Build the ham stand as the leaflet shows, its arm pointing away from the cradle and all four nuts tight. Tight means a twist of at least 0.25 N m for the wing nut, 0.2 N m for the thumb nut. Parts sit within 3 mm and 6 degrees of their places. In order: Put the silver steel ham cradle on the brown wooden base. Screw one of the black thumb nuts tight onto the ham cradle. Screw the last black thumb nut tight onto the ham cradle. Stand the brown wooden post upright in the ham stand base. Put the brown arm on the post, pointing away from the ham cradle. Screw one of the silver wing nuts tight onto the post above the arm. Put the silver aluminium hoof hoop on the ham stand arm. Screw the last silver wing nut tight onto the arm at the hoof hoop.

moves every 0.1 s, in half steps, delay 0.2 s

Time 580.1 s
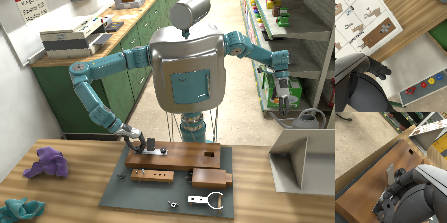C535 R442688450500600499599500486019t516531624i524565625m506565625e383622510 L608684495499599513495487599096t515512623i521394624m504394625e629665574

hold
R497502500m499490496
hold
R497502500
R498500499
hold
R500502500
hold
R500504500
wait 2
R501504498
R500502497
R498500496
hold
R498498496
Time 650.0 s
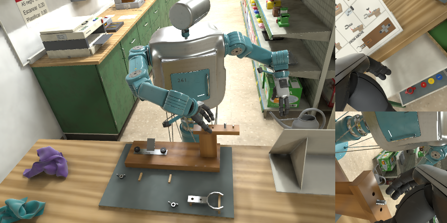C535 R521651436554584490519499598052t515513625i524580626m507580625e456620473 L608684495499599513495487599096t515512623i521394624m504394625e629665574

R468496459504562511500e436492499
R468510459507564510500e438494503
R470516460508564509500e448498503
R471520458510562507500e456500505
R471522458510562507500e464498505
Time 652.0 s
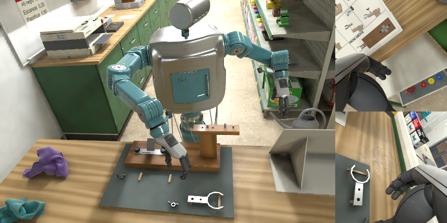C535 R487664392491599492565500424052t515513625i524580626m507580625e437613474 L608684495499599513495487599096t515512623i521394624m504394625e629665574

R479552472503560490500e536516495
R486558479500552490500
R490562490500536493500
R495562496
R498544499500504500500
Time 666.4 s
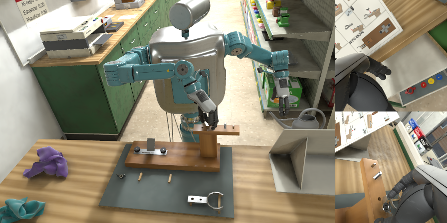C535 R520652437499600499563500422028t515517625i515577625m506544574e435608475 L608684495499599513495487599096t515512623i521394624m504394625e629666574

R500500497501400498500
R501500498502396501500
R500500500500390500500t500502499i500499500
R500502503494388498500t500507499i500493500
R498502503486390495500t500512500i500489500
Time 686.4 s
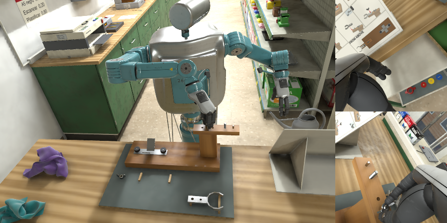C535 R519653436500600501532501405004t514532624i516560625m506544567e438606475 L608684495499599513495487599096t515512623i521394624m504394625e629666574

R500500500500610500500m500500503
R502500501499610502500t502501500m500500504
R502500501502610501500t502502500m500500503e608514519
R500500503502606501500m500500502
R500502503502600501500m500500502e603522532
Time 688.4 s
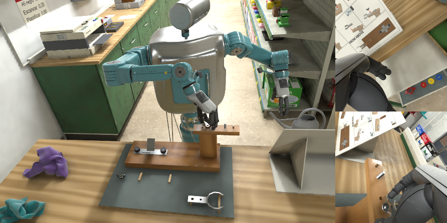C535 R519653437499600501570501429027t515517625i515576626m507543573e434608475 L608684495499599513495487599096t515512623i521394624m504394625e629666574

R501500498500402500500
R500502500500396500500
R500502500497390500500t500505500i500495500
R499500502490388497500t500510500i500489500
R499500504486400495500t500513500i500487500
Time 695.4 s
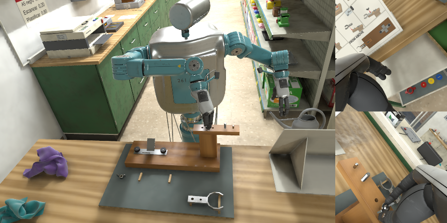C535 R519653436500600501503501400005t514532624i515561626m507544571e444603475 L608684495499599513495487599096t515512623i521394624m504394625e629666574

R502500501500610500500e606510515
R502500501500608500500
R502500501500602500500t501501500i500501500m500500501
R500502503502586501500t502500500e593516532
R500500503502546501500t502496500i500505500
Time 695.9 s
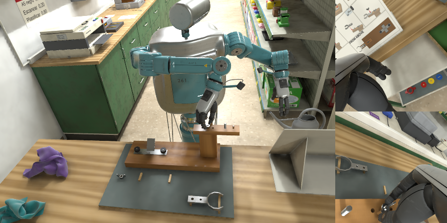C535 R519653436501600500418501443006t514531624i515561626m507544572e470604478 L608684495499599513495487599096t515512623i521394624m504394625e629666574

R502498501499498502500t502490500i500511500m500500501
R500502500500448500500t501487500i499513500m500500501
R498502499500414500500i499511500
R498500499500394500500
R502498501501384498500
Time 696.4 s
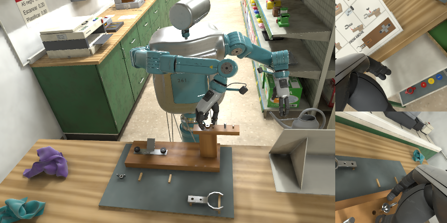C535 R520654436501600500415501447022t515521625i515573626m507544574e477604481 L608684495499599513495487599096t515512623i521394624m504394625e629666574

R502500501501380498500
R499500502500380500500
R499500502502380501500
R500500500503380500500e403530500
R500500500501386498500
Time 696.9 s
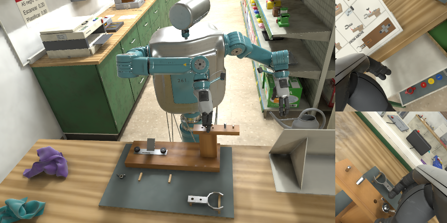C535 R519653437499600500506500400028t515517624i515577626m507544574e449602475 L608684495499599513495487599096t515512623i521394624m504394625e629666574

R500500497501394498500
R500502497501400498500
R500502497501402498500
R500500497501402498500
R501500498503398500500
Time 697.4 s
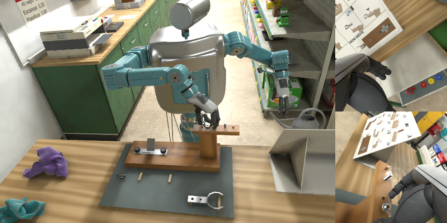C535 R519653437499600500587501450028t515517624i515577626m507544574e432612475 L608684495499599513495487599096t515512623i521394624m504394625e629666574

R503502500500392500500t500502500i500497500
R502502501494390498500t500508500i500491500
R499502504486390495500t500513500i500487500
R499500504488420496500t500503500i500497499
R499500502494462498500t501506499i501493498m500500499
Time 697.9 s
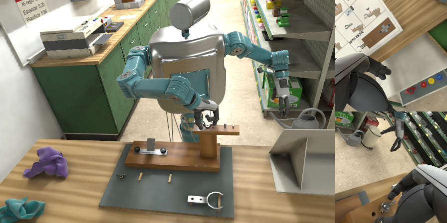C535 R520653436501600498591500542021t515521625i515571626m507544574e447621472 L608684495499599513495487599096t515512623i521394624m504394625e629666574

Rt500502500i500496500m500500501
Rt500504500i500496500
Rt500503500
R501500498500512503500t501505499i501496499m500500499
R501500498508546506500t500502500i500500501m499500500
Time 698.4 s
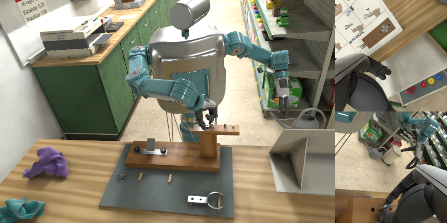C535 R519653436505600494576500564009t515529624i515563625m507544574e457620473 L608684495499599513495487599096t515512623i521394624m504394625e629666574

R500502497512578507500t500503499i500496499m500500499e432502494
R500500497509594504500t501507498i501493498m500500497
R500500500503598500500t501507498i501492497
R500500500500600497500t501505499i501495499m500500497
R500500500500600497500m500500497
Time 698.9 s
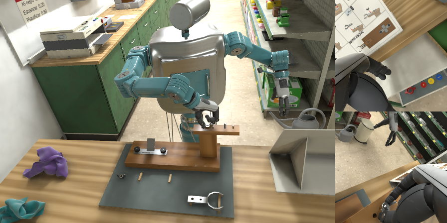C535 R519654436498600500599502513005t515532624i516561625m507544572e445620472 L608684495499599513495487599096t515512623i521394624m504394625e629666574

R500500500500600500500t501504499m500500497e469452512
R500500500500600500500t501502500i500497499m500500497
R500500500500600497500i500498499
R500500500500590497500t501501500
R500500500498554499500i500499500m500500501
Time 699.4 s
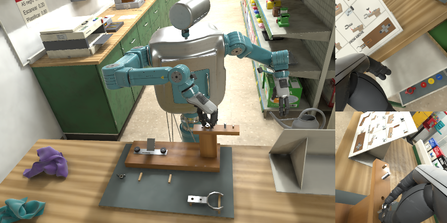C535 R519654436499600501571502430005t514532624i516561625m507544568e433611475 L608684495499599513495487599096t515512623i521394624m504394625e629666574

Rt502501500m500500502
Rt502501500i499500500m500500503
Rt501500500
Rt501501500i500499500m500500502
R500500500500506500500t502505499i501495499e504494501
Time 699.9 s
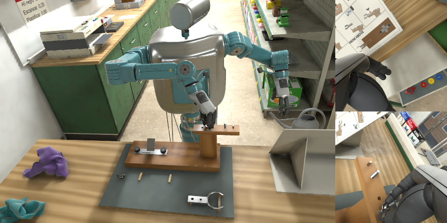C535 R519654436500600500545500411006t514532624i516561625m507544570e437607475 L608684495499599513495487599096t515512623i521394624m504394625e629666574

R500500500500512500500t502510497i502490497m500500499e509488502
R500500500500526500500t502513496i502487496m500500497
R500500500501540498500t503514496i502486495
R502500501500548500500t503514496i502486495m500500497
R502500501500552500500t503509498i501492497m500500497
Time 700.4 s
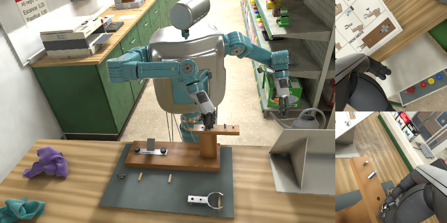C535 R519654436500600501533501405003t514533624i516560625m507544569e438605475 L608684495499599513495487599096t515512623i521394624m504394625e629666574

R500500500500552500500t503508498m500500497
R500500500500552500500t503507498i500493498m500500497e548486503
R500500500499552502500t504509497i500492497m500500497
R500500500499552502500t505511497i501490497m500501498
R500500500500552500500t506513496i502488496
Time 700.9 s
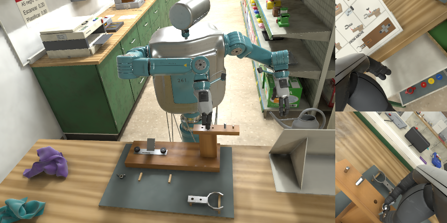C535 R520654436501600501486501401004t512533624i516560625m507544565e449603475 L608684495499599513495487599096t515512623i521394624m504394625e629666574

R500500500500552500500t507515495i502486495
R499500502500550500500t508517495i502485495
R499500502500550500500
R499500502500552500500t510517495i502485494e550504510
R502500501500554500500t511518495i502484494
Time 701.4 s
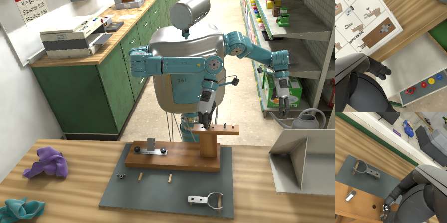C535 R519654436501600500443501418003t510533623i517559625m507545563e461603476 L608684495499599513495487599096t515512623i521394624m504394625e629666574

R502500501502554501500
R499500502502552501500
R499500502500536500500t514518495
R500500503500518500500t516518495i500484494
hold
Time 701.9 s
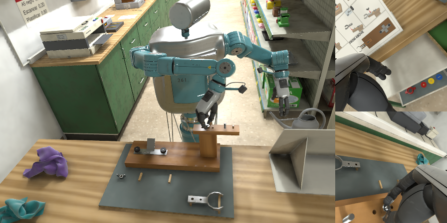C535 R520654436501600500413501451001t508535623i518557625m507545563e474606479 L608684495499599513495487599096t515512623i521394624m504394625e629665574

hold
R500500500500474503500t513516495
R500500500500446503500t507507499i500493498e448480489
R499500502500434500500t499500500i501500500
R497500500500434500500t498500500i501500500
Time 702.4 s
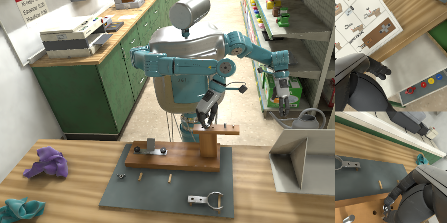C535 R520654436500600500418500443001t508535623i517558625m507545563e475606479 L608684495499599513495487599096t515512623i521394624m504394625e629665574

R500498500502444501500t498500499i501500499
R500492500502456501500t499499499i500501499
R501474498500476500500t500497499i500503499
R498460493t503493500i499507500m500499505
R490472470500496497500t505494501i498506500m500498507e490488503
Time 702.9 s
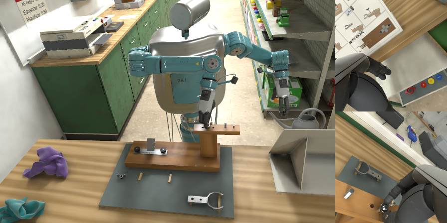C535 R519652436500600500455500411004t508533623i518561625m507545563e460602476 L608684495499599513495487599096t515512623i521394624m504394625e629666574

R482498441499492494500t506495501m500498508e480502497
R474530425498490493500m499500506
R472554424496488495500t503499501i499500501m499501504
R474566425496488495500m500500502
R476568425498488493500m500500502
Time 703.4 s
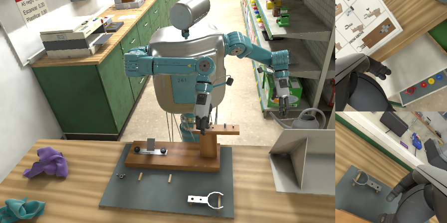C535 R516652424503600499462501408013t514526624i516567625m506543572e456602476 L608684495499599513495487599096t515512623i521394624m504394625e629666574

R475568426498488493500
R474568425498488493500
R474568425496488492500e498548493
R475568426496488492500e508546496
R477566430498488493500
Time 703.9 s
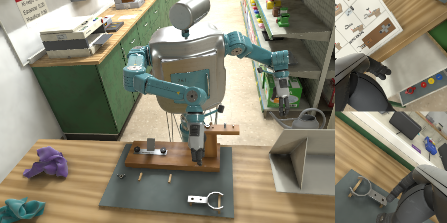C535 R509669404509600499472501404014t515526625i515567626m506543574e452615473 L608684495499599513495487599096t515512623i521394624m504394625e629666574

R479562434496490495500
R482550444496492495500
R487538458498494496500
R494522478
R500508493498498499500
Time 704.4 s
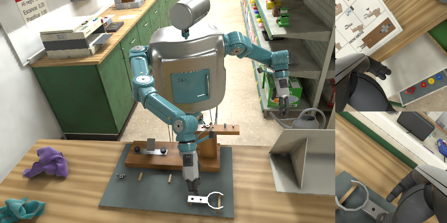C535 R503684388514599498481501402014t515526625i515567626m506543574e459628473 L608684495499599513495487599096t515512623i521394624m504394625e629666574

hold
hold
hold
Rt500499500i500502500
Rt500491501i500512501m499501509
Rt500477502i502524502m498515535
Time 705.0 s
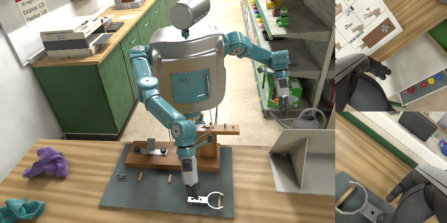C535 R503686386515599498483501401014t515526625i515567626m506543574e463630474 L608684495499599513495487599096t515512623i521394624m504394625e629666574

Rt501470500i506532499m498537547
Rt501471497i508525497m499558539
Rt500481496i507515496m502544517
Rm502530503
hold
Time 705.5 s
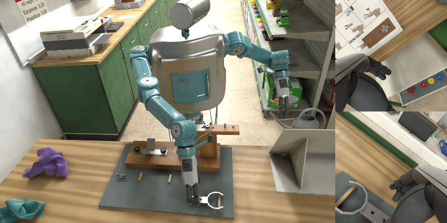C535 R503686386515599498483501402084t515494625i522599626m504587626e463630474 L608684495499599513495487599096t515512623i521394624m504394625e629666574

hold
hold
R500508500t500509502i500498500m500496500
R500516500t500515502i500492500m500490500
R500522500t500516501i500492499m500489499
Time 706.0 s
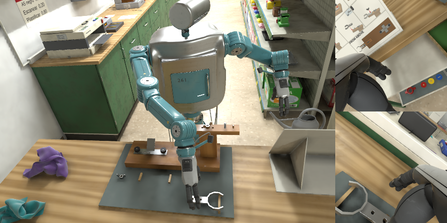C535 R503686386515599498483500402096t515488623i524602626m506606626e463630474 L608684495499599513495487599096t515512623i521394624m504394625e629666574

R500522500t500511500i500494499m500489500
R500520500t500509500i500493499m501488500
R500518500t500512500i500489500m501488500
R500520500t500512500i500489500m500488500
R500522500t500510500i500489500m500488500
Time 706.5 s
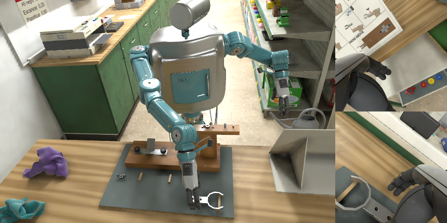C535 R503691386515599498483501401066t515507625i523589626m506588625e465633474 L608684495499599513495487599096t515512623i521394624m504394625e629666574

R500520500t500499500i501500500m500499500
R500518500t501506499i500496499m500497499
R500512500t500502500i500496500m500496500
Rt500503500m500495500
Ri500500501m500500501
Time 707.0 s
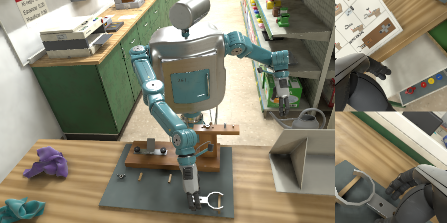C535 R503697386515599498483501402045t515518624i524578625m507578625e468636476 L608684495499599513495487599096t515512623i521394624m504394625e629666574

Rt500508499i500497500m500498500
Rt500502500
Rt500506500i500491500m500491500
Rt500509500i500487500m500488500
Rt500511500i500487500m500488500
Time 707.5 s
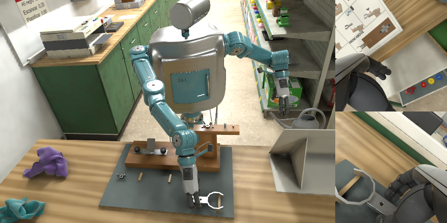C535 R503697386515599498483501402035t515523624i524573626m507573625e468637476 L608684495499599513495487599096t515512623i521394624m504394625e629666574

Rt500503499i500497499m500498499
Rt501509497i499497498m500498498
Rt502517494i498494497m499495496
Rt502519494i499492497m499493497
Ri499489497m499490497
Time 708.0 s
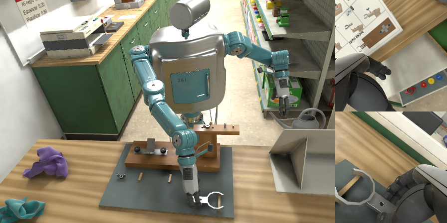C535 R503697386515599498483501402022t515528624i524565625m507566625e468637476 L608684495499599513495487599096t515512623i521394624m504394625e629666574

hold
hold
hold
R500476500
R502450501
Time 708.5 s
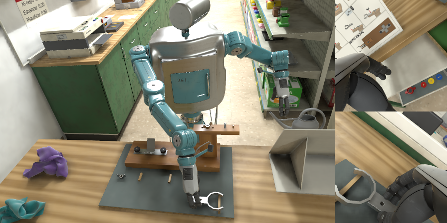C535 R503697386515599498483501402020t516529624i524565625m506565625e468637476 L608684495499599513495487599096t515512623i521394624m504394625e629666574

R500426503
R505412506
R516406519e464438491
R526408532
R535418546500500500500
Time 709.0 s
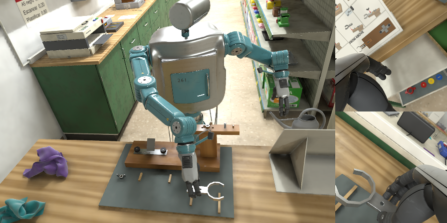C535 R504680387515599498483500402020t515529624i524565625m506565625e461629473 L608684495499599513495487599096t515512623i521394624m504394625e629666574

R545426556
R551436566
R554444568
R556446569500498500500e507460508
R556446569e513460510
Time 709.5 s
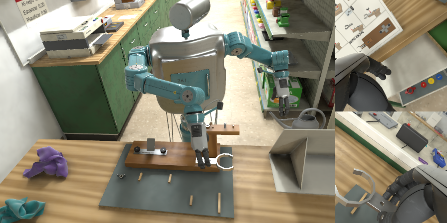C535 R515660401515599497483499402020t515529624i524565625m506565625e454615473 L608684495499599513495487599096t515512623i521394624m504394625e629666574

R556446569e522460511
R556446569e525464514
R556446569501498498500e529460514
R557452570
R555474566
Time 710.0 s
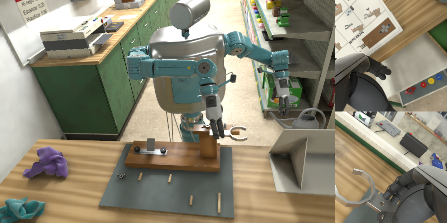C535 R530646419515599497484499401020t515529624i524565625m506565625e458604475 L608684495499599513495487599096t515512623i521394624m504394625e629666574

R548496559
R530522537
R512538514t501518494i498490497
R502530501
R500512500
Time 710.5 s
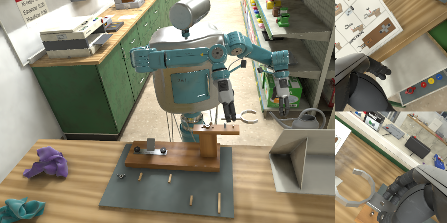C535 R541644433515599497484499401020t515529624i524565625m506565625e466600478 L608684495499599513495487599096t515512623i521394624m504394625e629666574

hold
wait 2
R498500499
R497504500498500496500
R497508500e488514493
R498508499e495518494
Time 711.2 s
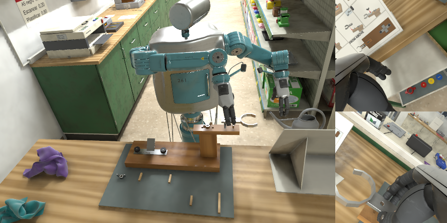C535 R541647433515599497484500401020t515529624i523565625m506565625e466602478 L608684495499599513495487599096t515512623i521394624m504394625e629666574

R500506500e501514496
R500504500
R500504500
R500506500
R500508500
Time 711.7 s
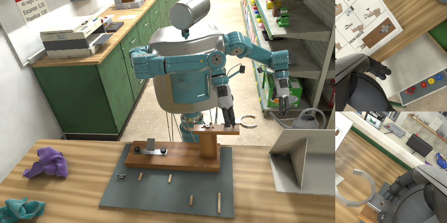C535 R540649433517598496484499401020t515529624i523565625m506565625e464605476 L608684495499599513495487599096t515512623i521394624m504394625e629666574

R500508500
R500510500t500518495
R500510500
R500510500
R500508500
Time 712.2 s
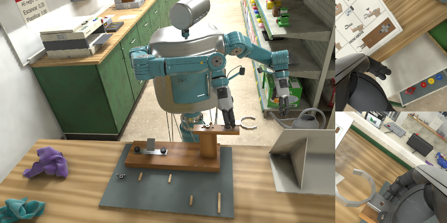C535 R540651433517598496484499401020t515529624i523565625m506565625e464606476 L608684495499599513495487599096t515512623i521394624m504394625e629666574

R500508500
R500510500
R500510500
R500508500
hold
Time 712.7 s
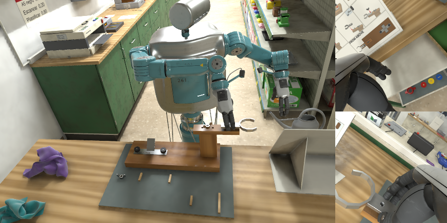C535 R540653433517598496484499401020t514529624i523564625m506565625e464607476 L608684495499599513495487599096t515512623i521394624m504394625e629666574

hold
Rt501510498i500496499m500496499
Rt500501500i500501500m500500501
Rt500499500m500501500
Rt500499500i500502500m500502500
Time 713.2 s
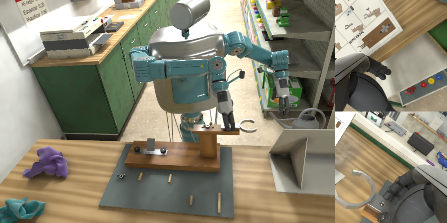C535 R540654433517598496484499401021t514528624i523564625m506565625e464608476 L608684495499599513495487599096t515512623i521394624m504394625e629666574

Rt500499500i500502500m500503500
Rt500498500i500503500m500504501
Rt500494500i500506500m500509501
Rm500510501
Rt501496500m500509501
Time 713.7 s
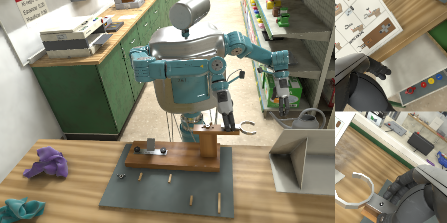C535 R540654433517598496484499401026t514526625i523567625m506566625e464608476 L608684495499599513495487599096t515512623i521394624m504394625e629666574

Rt501499500m500507501
hold
hold
R500490500m500502501
R500466500m500501501
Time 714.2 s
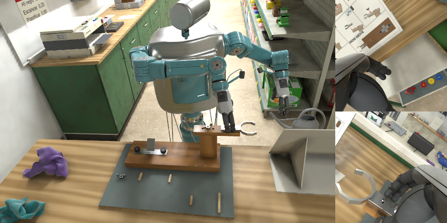C535 R540654433517598496484499401038t515521625i524573625m506575625e464608476 L608684495499599513495487599096t515512623i521394624m504394625e629666574

R488440499m500497500
R470426497499498502500m500496499
R438440493500496503500e444464501
R403474490502496504500e408482496
R381506485501494506500e389502494
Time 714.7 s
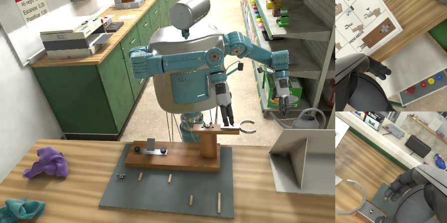C535 R538644433517598496485499401038t515521625i524573625m506575626e462603476 L608684495499599513495487599096t515512623i521394624m504394625e629666574

R375524486501494506500e382512501
R377532487502494507500
R377534487502494507500
R375534486502494507500
R377534487502494504500e396522535
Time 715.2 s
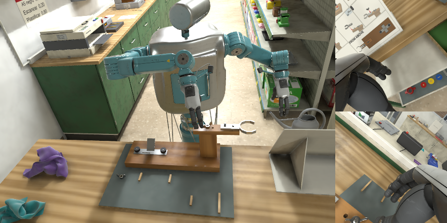C535 R508644430513599497490498401037t515521625i524573625m506573625e434603477 L608684495499599513495487599096t515512623i521394624m504394625e629666574

R378532486502494504500
R378530486501494506500
R377532487502494507500
R377532487502494507500
R377534487501494506500e432520557
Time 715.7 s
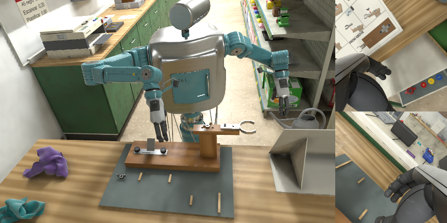C535 R475653426508600499496499400037t515521625i524573625m506573625e407610486 L608684495499599513495487599096t515512623i521394624m504394625e629666574

R377532487501494506500
R380538487501494506500
R384550488501494506500
R404564491499494504500
R435578494499496504500
